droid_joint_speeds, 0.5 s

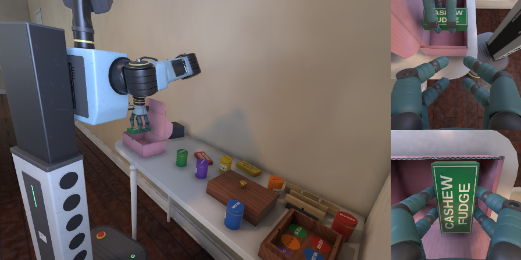R joints 103 8 -114 106 97 -65 23, 350 32 864, 0 0 -100, 31 95 0, 49, tips 19 -32 131, 19 32 131, -19 32 131, -19 -32 131. L joints 106 74 -119 115 129 -64 8, 371 187 927, -20 -61 -76, -95 31 0, 20, tips 19 18 131, 19 -18 131, -19 -18 131, -19 18 131. Torso joints 672. Base. Camera -398 -661 1217, 86 41 -32, 46 -88 10

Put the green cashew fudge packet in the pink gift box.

[-0.19, -0.10, -0.20, -0.16, -0.18, 0.20, 0.01, 0.69, 0.000, 0.000, 0.000, 0.000, 0.000, 0.000, 0.000, 0.000, 0.000, 0.000, 0.000, 0.000, 0.00, 0.00, 0.00, 0.00, 0.00, 0.00, 0.00, 0.82, 0.000, 0.000, 0.000, 0.000, 0.000, 0.000, 0.000, 0.000, 0.000, 0.000, 0.000, 0.000, -0.001, 0.000, 0.000, 0.000]
